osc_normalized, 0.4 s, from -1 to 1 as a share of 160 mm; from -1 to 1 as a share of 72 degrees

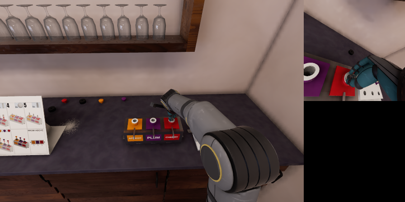R 523 36 149, -2 5 -100, 87 -50 -4, 13, tips 13 25 105, 18 49 105, 4 51 105. Base. Camera 25 156 662, 78 -3 -63, -4 -100 0

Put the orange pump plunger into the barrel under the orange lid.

[0.000, 0.000, 0.000, 0.000, 0.000, 0.000, 0.47, -0.001, -0.021, 0.002, 0.001, 0.044, 0.001, 0.000, 0.026, 0.002, 0.000, 0.000, 0.000]
